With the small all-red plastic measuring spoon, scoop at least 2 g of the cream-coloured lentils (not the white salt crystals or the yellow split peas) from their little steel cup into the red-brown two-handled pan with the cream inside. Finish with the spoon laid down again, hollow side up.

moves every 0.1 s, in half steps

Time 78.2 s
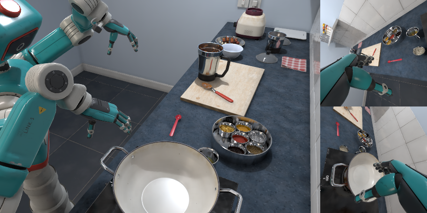C537 R473588343500600500594500533063t510492581i514569582m503570583r492570580l481569568e433585302 L473574414500600500406500467063t510508581i514431582m503430583r492430580l481431568e431569444

R496498501 L496500501
Lm500501500
Li499500500m500513499r500507501l500502501
Lt500500499i497500499m500529490r500528496l501516505
Li497500498m501536475r501542478l504535497
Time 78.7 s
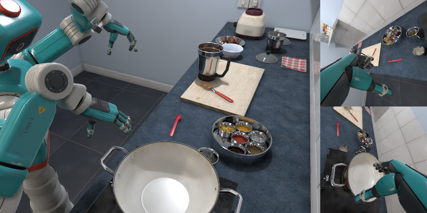C537 R473588343500600500594500533063t510492581i514569582m503570583r492570580l481569568e433585302 L473574414500600500406500467055t510507581i512431582m503452577r492449579l482442572e431569444

Lt500500498i497500498m501527471r502533465l505540479
Lm501512479r501515469l503525470
Ll501507476
Lm500501496l500500489
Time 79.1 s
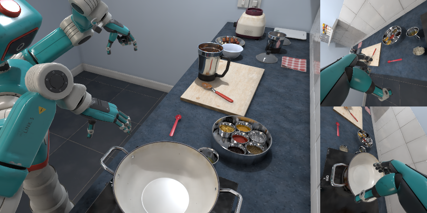C537 R473588343500600500594500533063t510492581i514569582m503570583r492570580l481569568e433585302 L473574414500600500406500467046t510507579i510431580m504471551r493474545l486474542e431569444

Lm500500497
R482492504501498498500 L514510507500508500500t500494497i500509494l500500498
R462478511505492495500 L541528515500520498500t500488493i500511493e499510513
R448468514509488494500 L563546522500530498500t500489493i500510493e500516516
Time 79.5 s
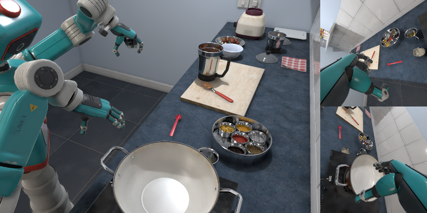C537 R468585345502600503593497536063t510492581i514569582m503570583r492570580l481569568e432585302 L479578415500600500403500476032t510498575i510441575m504471549r493474544l486474540e431571445

R442466516509488494500 L572556526500536498500t500491495i501509497e509530510
R442468514509490494500 L576566525500538498500t500490498i501509499e517544502
R444466513509490494500 L576574525500538498500t500495500i500505500
R444466513509488494500 L569582523500538498500t500497500i500504500
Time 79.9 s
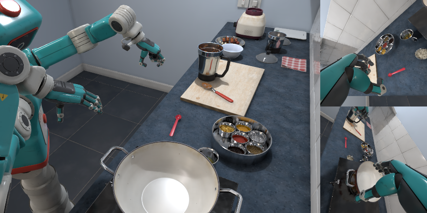C537 R457578348507599509590490543063t510492581i514569582m503570583r492570580l481569568e430584301 L495592420501600500400501503019t510489572i510450573m504471549r493474544l486474540e434578446

R442466516509488494500 L560586521501536496500t500499500
R442466516509488494500 L549584517501530496500
R442468516509488496500 L539580515500526498500t500498500
R457476510507490496500 L529574511500522498500
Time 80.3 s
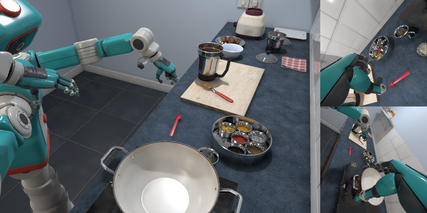C537 R446571351509598516585483550063t510492581i514569582m503570583r492570580l481569568e427580301 L506610424502600499403502525016t510488572i511452573m504471549r493474544l486474540e438588443

R479488505 L520566507500516498500
L512546505500510498500
hold
hold
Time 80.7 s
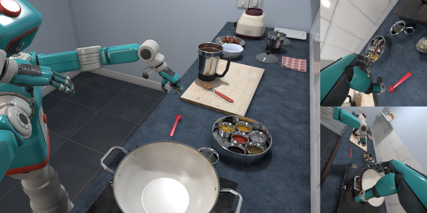C537 R445571351510598517584483551063t510492581i514569582m503570583r492570580l481569568e426579301 L509618424503600499405503531016t510487572i511452573m504471549r493474544l486474540e439592439

L492498502500500500500
hold
L494498499
hold
hold
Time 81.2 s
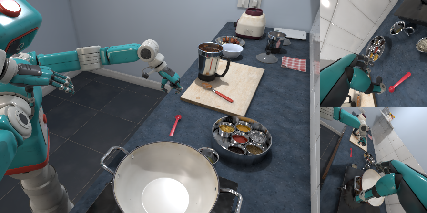C537 R445571351510598517584483551063t510492581i514569582m503570583r492570580l481569568e426579301 L509618424503600499405503531016t510487572i511452573m504471549r493474544l486474540e439592438

hold
R495498503
hold
R495498503
hold
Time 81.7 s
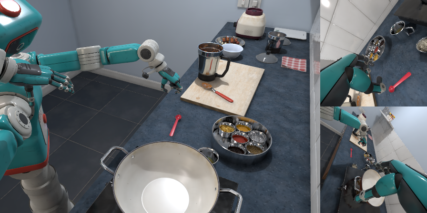C537 R444571352510598517584483551063t510492581i514569582m503570583r492570580l481569568e426578301 L509618424503600499405503531016t510487572i511452573m504471549r493474544l486474540e439592439

hold
R496498501
hold
R496502501 L494502501
R496512501e500514500 L494512501e502516493
R499524502e498526500 L494526501e505534495
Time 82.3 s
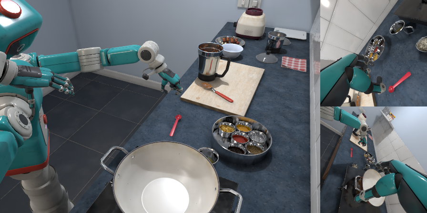C537 R444572351510598517584483551063t510492581i514569582m503570583r492570580l481569568e426580301 L509620424503600499405503531016t510487572i511452573m504471549r493474544l486474540e439593438

R499536502e498538500 L494538501e505548497
R497546503e502548500 L494548501e504556499
R496550501e504552499 L494550499500500500500e504558499
R496548501500500502500e504550499 L494548499e504556499
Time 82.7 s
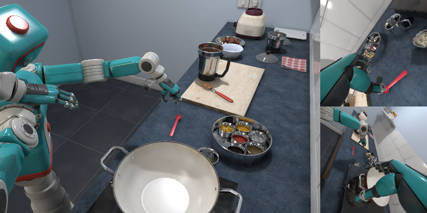C537 R444581352510598517584483551063t510492581i514569582m503570583r492570580l481569568e426589301 L509629424502600499405502531016t510487572i511452573m504471549r493474544l486474540e440605439

R496544501e502546500 L494544501e504552499
R496538501e502540501 L494540501e504546499
R497534503e502538501 L494536501e504542499
R497538503e502540501 L494538501e504544499
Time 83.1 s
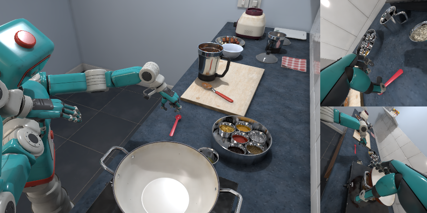C537 R444591352509598518584483551063t510492581i514569582m503570583r492570580l481569568e427597301 L509639424502600499405502531016t510487572i511452573m504471549r493474544l486474540e440615440

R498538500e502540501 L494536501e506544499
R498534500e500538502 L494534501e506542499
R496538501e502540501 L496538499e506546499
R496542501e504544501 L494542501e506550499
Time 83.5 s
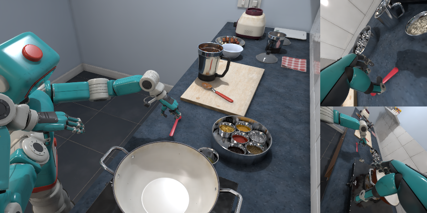C537 R444599352509598518584483551063t510492581i514569582m503570583r492570580l481569568e427606301 L509647424502600499405502531016t510487572i511452573m504471549r493474544l486474540e441625441

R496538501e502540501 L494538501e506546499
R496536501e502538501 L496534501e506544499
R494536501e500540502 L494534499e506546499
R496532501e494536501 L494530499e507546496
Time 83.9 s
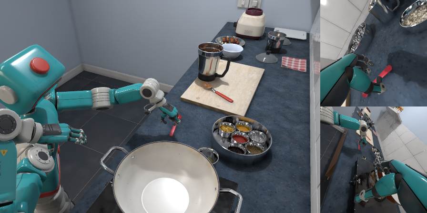C537 R444607352509598518584483551063t510492581i514569582m503570583r492570580l481569568e427614301 L509655424502600499405502531016t510487572i511452573m504471549r493474544l486474540e442636441

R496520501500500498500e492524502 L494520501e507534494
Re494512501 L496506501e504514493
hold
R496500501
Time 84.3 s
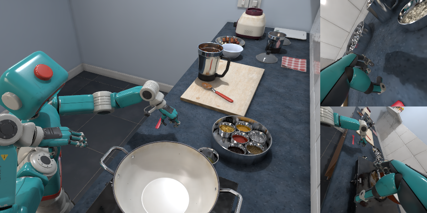C537 R444609351510598518584483551063t510492581i514569582m503570583r492570580l481569568e425617301 L509656424502600499405502531016t510487572i511452573m504471549r493474544l486474540e443641441

hold
hold
L493500504
L481492517
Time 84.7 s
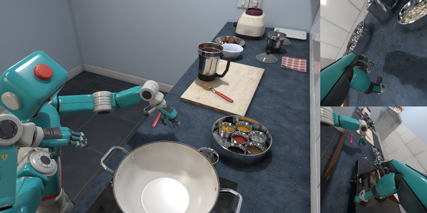C537 R444609351510598518584483551063t510492581i514569582m503570583r492570580l481569568e425617301 L508656425502600499405503531016t510487572i511452573m504471549r493474544l486474540e443641441

L469488532500502500500
L455492546
L450502551500502498500
L460516540500502498500
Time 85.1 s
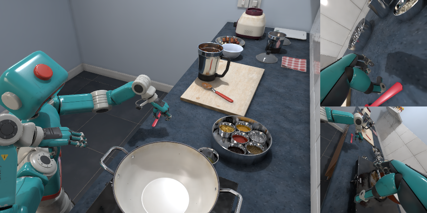C537 R444609352510598517584483551063t510492581i514569582m503570583r492570580l481569568e425617301 L500656434503600499405503532016t510487572i511452573m504471549r493474544l486474540e438646450

L475526524
L488522511
hold
hold
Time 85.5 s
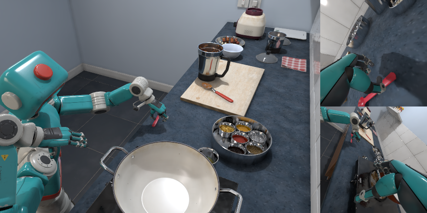C537 R444609351510598517584483551063t510492581i514569582m503570583r492570580l481569568e425618301 L498659436503600499405503532016t510487572i511452573m504471549r493474544l486474540e435649453

hold
hold
L496498501
L494498501
L494498501
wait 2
L495500503
L493502506500502500500
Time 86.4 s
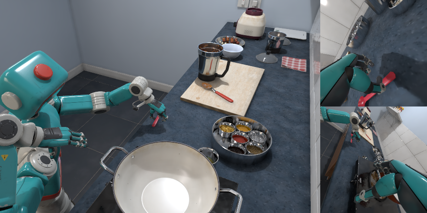C537 R444609351510598517584483551063t510492581i514569582m503570583r492570580l481569568e425618301 L498659436503600499405503532016t510487572i511452573m504471549r493474544l486474540e435650453

L490502509
L490502509
L490504509
L490504509500502500500
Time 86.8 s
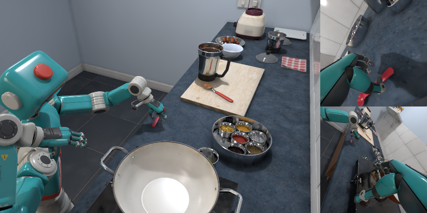C537 R444609351510598517584483551063t510492581i514569582m503570583r492570580l481569568e425618301 L496660438503600499406503533016t510487572i511452573m504471549r493474544l486474540e433650454

L490502511
L490502511
L490504509
L489504507
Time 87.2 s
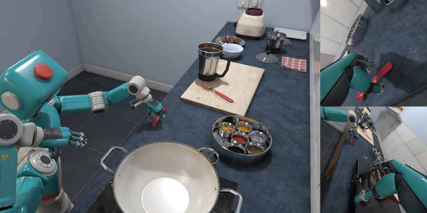C537 R444609351510598517584483551063t510492581i514569582m503570583r492570580l481569568e425618301 L495661440503600499406503534016t510487572i511452573m504471549r493474544l486474540e432651456

L493508506
L497510503
L496510501
L496510501
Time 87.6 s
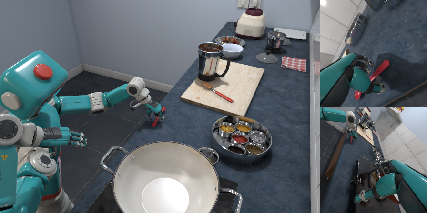C537 R444609351510598517584483551063t510492581i514569582m503570583r492570580l481569568e425618301 L494663440503600499406503534016t510487572i511452573m504471549r493474544l486474540e431653456

L496510501
L498512500
L498512500
L498510500
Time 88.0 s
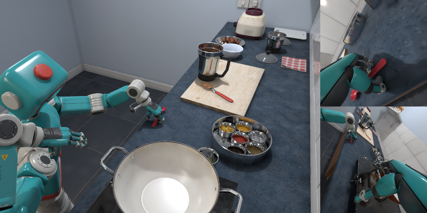C537 R444609351510598517584483551063t510492581i514569582m503570583r492570580l481569568e425618301 L494665440503600499406503534016t510487572i511452573m504471549r493474544l486474540e430654456

L496498501
hold
Lt501500500
hold
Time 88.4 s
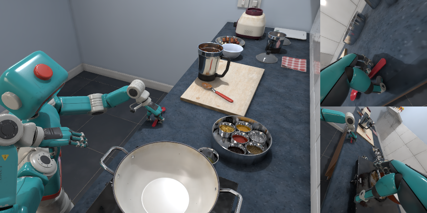C537 R444609352510598517584483551063t510492581i514569582m503570583r492570580l481569568e425618301 L494665440503600499406503534015t510487572i511452573m504471549r493474544l486474540e430654456

hold
hold
L498484500
L498470500
L500466500500502500500
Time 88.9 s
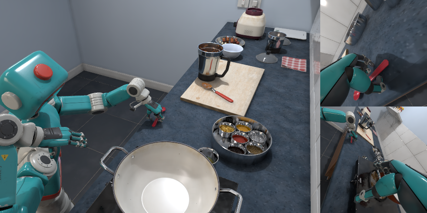C537 R444609351510598517584483551063t510492581i514569582m503570583r492570580l481569568e425618301 L495662440503600499406503534015t511487572i511452573m504471549r493474544l486474540e431652456

L501470498
L501480498
hold
hold
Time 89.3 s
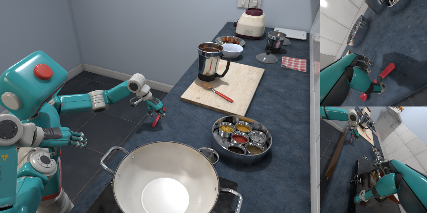C537 R444609351510598517584483551063t510492581i514569582m503570583r492570580l481569568e425618301 L495658440503600499406503535015t511487572i511452573m504471549r493474544l486474540e433650455

hold
L498502500
L500506500
L500510500
L500510500
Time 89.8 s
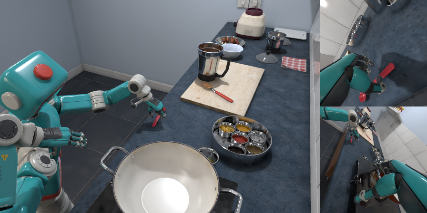C537 R444609351510598517584483551063t510492581i514569582m503570583r492570580l481569568e425618301 L496659440503600499406503535015t511487572i511452573m504471549r493474544l486474540e433650455

L502510500
L500510500
L498510500
L497510503
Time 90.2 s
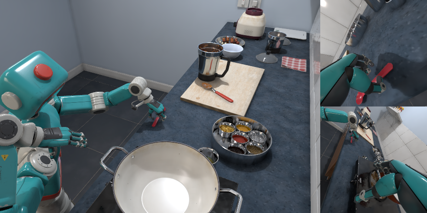C537 R444609351510598517584483551063t510492581i514569582m503570583r492570580l481569568e425618301 L496662440503600499406503535015t511487572i511452573m504471549r493474544l486474540e433651455

L497510503
L496510501
L498510500500502500500
L498510500
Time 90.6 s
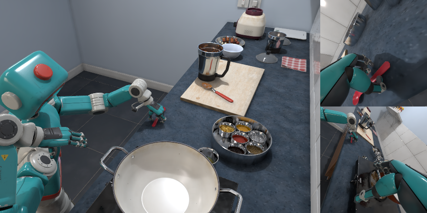C537 R444609351510598517584483551063t510492581i514569582m503570583r492570580l481569568e425618301 L496664440503600499406503535015t511487572i511452573m504471549r493474544l486474540e432652455

L496510501
L496512501
L496498501
hold
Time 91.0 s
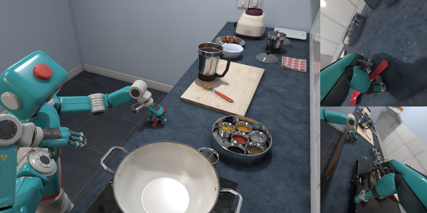C537 R444609351510598518584483551063t510492581i514569582m503570583r492570580l481569568e425618301 L496665440503600499407503536015t511486571i511451572m504471549r493474544l486474540e432653455

hold
hold
hold
hold
L496484501
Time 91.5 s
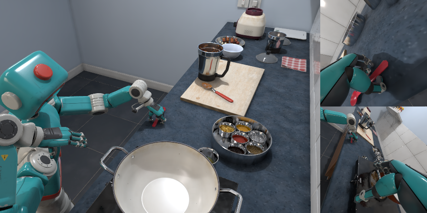C537 R444609351510598517584483551063t510492581i514569582m503570583r492570580l481569568e425618301 L496665440502600499407503536015t511487572i511452573m504471549r493474544l486474540e432653455

L496470501
L494466499498498500500
L490470500498496500500
L490480502500496500500
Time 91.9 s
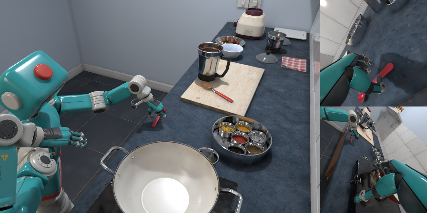C537 R444609351510598517584483551063t510492581i514569582m503570583r492570580l481569568e425618301 L496659440502600499406502534015t511487572i511452573m504471549r493474544l486474540e433650455

hold
hold
hold
L498502500
L498506500
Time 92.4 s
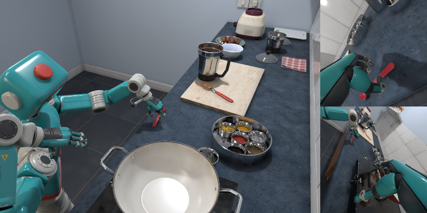C537 R444609351510598517584483551063t510492581i514569582m503570583r492570580l481569568e425618301 L495659440502600499406502534015t511487572i511452573m504471549r493474544l486474540e433650455

L499510502500498498500
L499510502
L499510502
L497510503
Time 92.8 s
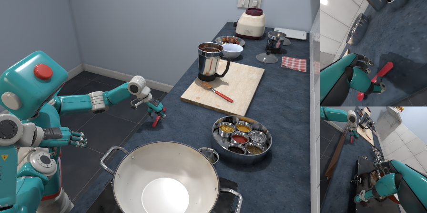C537 R444609352510598517584483551063t510492581i514569582m503570583r492570580l481569568e425618301 L496661440503600499406503533015t511487572i511452573m504471549r493474544l486474540e432651455

L496512501
L496510501
L496510501
L496510501
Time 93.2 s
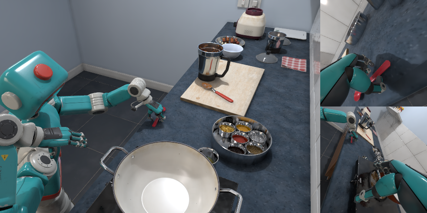C537 R444609351510598517584483551063t510492581i514569582m503570583r492570580l481569568e425618301 L496663440503600499406503533015t511487572i511452573m504471549r493474544l486474540e432653455

L498512500
L498512500
L496510501
L496498501
